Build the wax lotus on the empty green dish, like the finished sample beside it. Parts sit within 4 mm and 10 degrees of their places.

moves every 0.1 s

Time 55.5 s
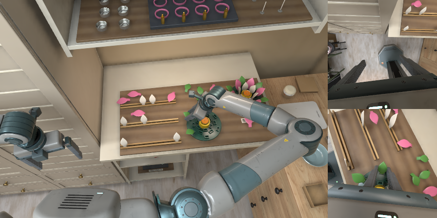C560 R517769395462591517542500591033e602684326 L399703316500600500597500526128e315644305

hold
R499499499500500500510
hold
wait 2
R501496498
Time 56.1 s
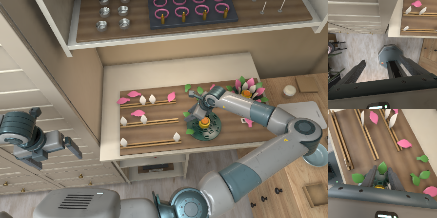C560 R517769395462591517542501591043e602684326 L399703316500600500597500526128e315644305

R503491497
R505480501497504500500
R508467509493512499500
R507463524487522498500e485482522
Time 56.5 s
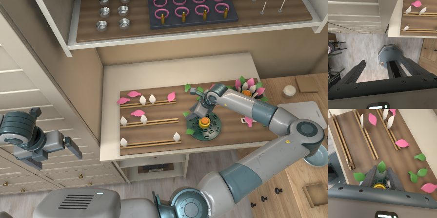C560 R519764396463592516546503589043e602683325 L399703316500600500597500526128e315644305

R504469541481531496500e470475542
R500481552477537495500e457470555
R498490556476541493500e448474560
R497496555478542491500e442478559
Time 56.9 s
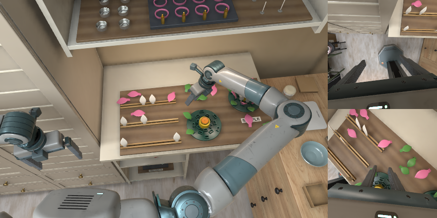C560 R521756411471596505577520560043e591675341 L399703316500600500597500526128e315645305

R497499553479543489500
R498503551481542488500
R498507551483541487500
R497510550486538487500e428513546
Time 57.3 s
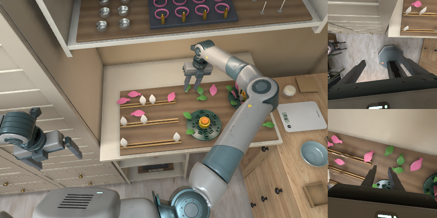C560 R521757430482598492598519510043e570671360 L399703316500600500597500526128e316644305

R497514544489533488500e430521541
R498518538491528489500e431527534
R499519529493523491500e436529529
R498519517496516493500
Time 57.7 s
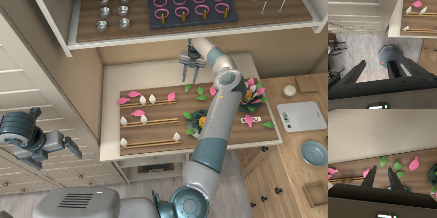C560 R520762444490598483596506473043e548678374 L399703316500600500597500526128e316644305

R499516507498509495500
R500510500
hold
hold
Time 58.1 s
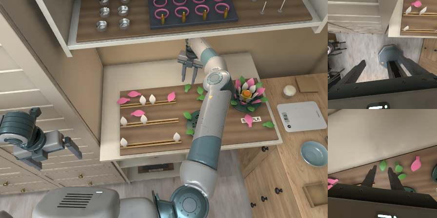C560 R520767446492598482594501465043e542682376 L399703316500600500597500526128e315644305

hold
hold
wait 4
R500507495
R500515493501500499500
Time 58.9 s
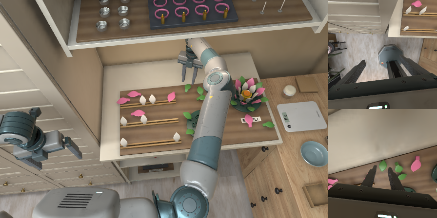C560 R520767446492598482594501466043e542682376 L399703316500600500597500526128e315644305

R500522492
R499521493
R499517494
R499512496
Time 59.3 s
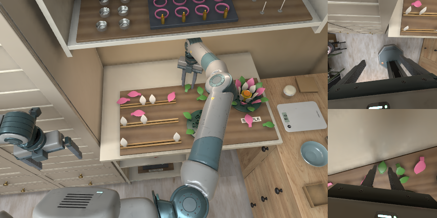C560 R520775444493598483594500466043e544685376 L399703316500600500597500526128e315644305

R499506497
hold
hold
hold
R500499498500500500497
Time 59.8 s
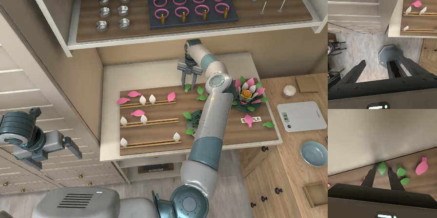C560 R520777444493598483594500466043e544686375 L399703316500600500597500526128e315644305

R500499498500500500496
R500499498500500500497
hold
R499498499500500500497
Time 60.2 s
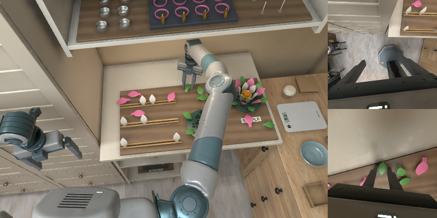C560 R520777444493598483594500466037e544686375 L399703316500600500597500526128e315644305

hold
R499498499500500500497
hold
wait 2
R500496498
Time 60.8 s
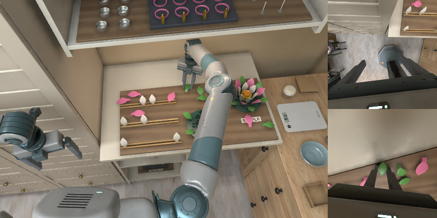C560 R520777444493598482594500466033e544686376 L399703316500600500597500526128e315644305

R500490498
R502485495503499500500
R506483488508497500500
R509482481512494501500
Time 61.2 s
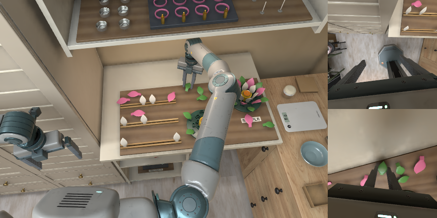C560 R520773443494599486594501467033e549682374 L399703316500600500597500526128e315644305

R510482476514493501500
R511482474515492501500
R512485470518491500500e560489462
R514486467521489500500e564496455
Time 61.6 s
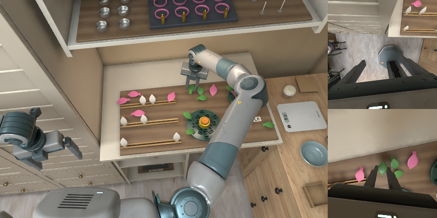C560 R524768435495600503597506476033e569674362 L399703316500600500597500526128e315644305

R515486464524487500500e565503449
R516485460527486498500e565511442
R518485455529485497500e565524434
R519488453530485495500
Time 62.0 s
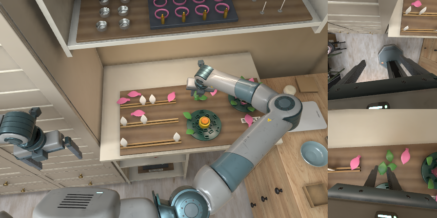C560 R530763422495594533600507494033e591677341 L399703316500600500597500526128e315644305

R519494454529486494500
R514500462523489495500
R507505476514493497500
R502506489
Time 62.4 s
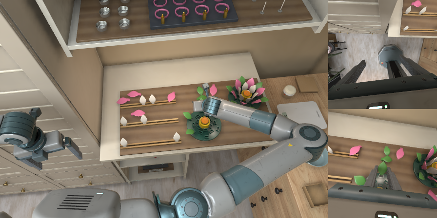C560 R535763408495582557600500509033e605686321 L399703316500600500597500526128e315644305

R500505497
hold
hold
hold
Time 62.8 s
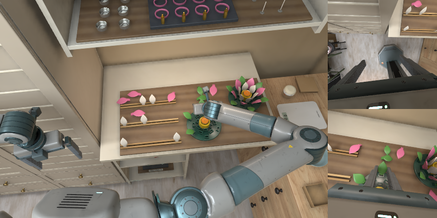C560 R535765408495581559600500510033e605686320 L399703316500600500597500526128e315644305

hold
hold
hold
R499498500
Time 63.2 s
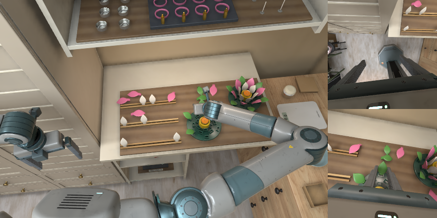C560 R535765408495581558600500510033e605686320 L399703316500600500597500526128e315644305

R498498500
hold
hold
hold
R500501499
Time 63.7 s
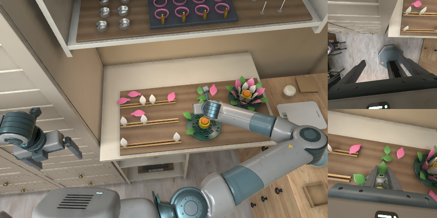C560 R535764408495581558600500510033e605686320 L399703316500600500597500526128e315644305

R500503498501501501500
R500507498
R500510498
R499510499500500500500
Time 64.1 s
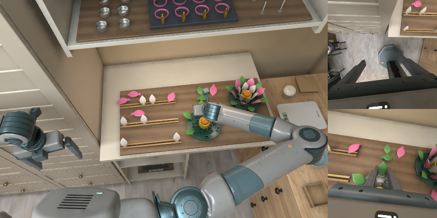C560 R535767408494581559600501509033e605687321 L399703316500600500597500526128e315644305

R499508499
hold
hold
hold
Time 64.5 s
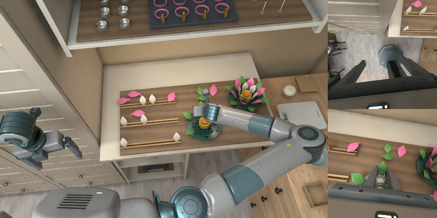C560 R535769408494581559600501509033e605687321 L399703316500600500597500526128e315644305

R500499499500500500510
hold
R500498498
R500495496
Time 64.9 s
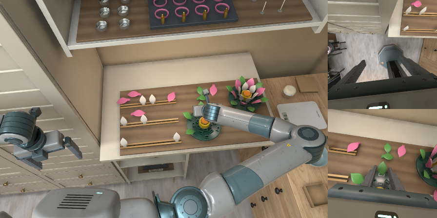C560 R535769408494581559600501509043e605687321 L399703316500600500597500526128e315644305

R500490493
R501480494500499500500
R502471499500498500500
R502468518499495500500
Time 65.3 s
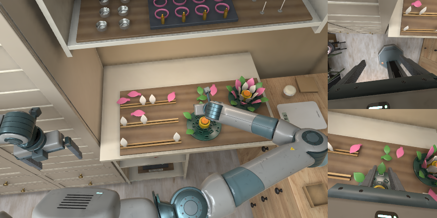C560 R536762407493581559599501510043e606687318 L399703316500600500597500526128e315644305

R502473538499493499500
R502484554499492499500
R501498559499491499500
R501514552499492500500
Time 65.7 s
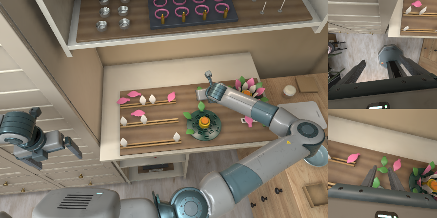C560 R537758425489582556598500520043e603684325 L399703316500600500597500526128e315644305

R500527540499493500500
R500528524
R499521513
R499510505501499500500
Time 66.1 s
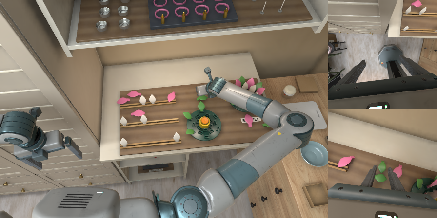C560 R538767434486583554597501525043e598685333 L399703316500600500597500526128e315644305

hold
R499500499
hold
hold
hold
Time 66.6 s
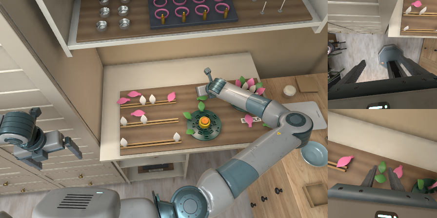C560 R537768434485582555597501525043e598685333 L399703316500600500597500526128e315644305

R498506503
R497512507
R496517510e487500517 Le500501500
R496517511e487501517
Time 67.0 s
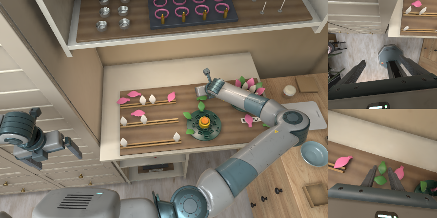C560 R537772436485582555597501525043e596686336 L399703316500600500597500526128e315644305

R497513509
R498509506
R499505502
hold
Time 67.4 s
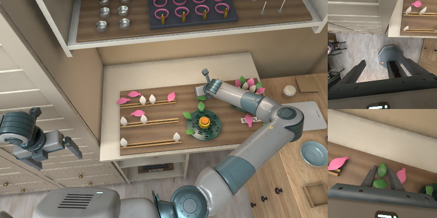C560 R536776439485582555597501525043e593686339 L399703316500600500597500526128e315644305

hold
hold
R499498499500500500497
R499498499500500500496
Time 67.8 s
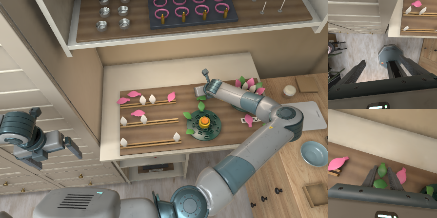C560 R536776439485582555597501525039e593686340 L399703316500600500597500526128e315644305

R499498499500500500497
hold
R500499499500500499497
hold
